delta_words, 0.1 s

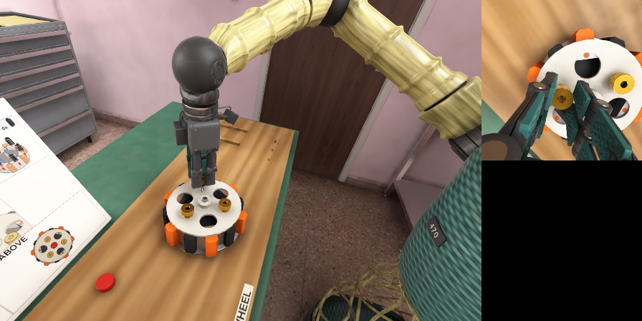R -52 342 389, 1 100 0, 37 0 -93, 22. Camera 463, 6 60 80, 99 -10 0

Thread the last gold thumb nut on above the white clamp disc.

R right 1 down 2 away 1 tipaway 0 close 22
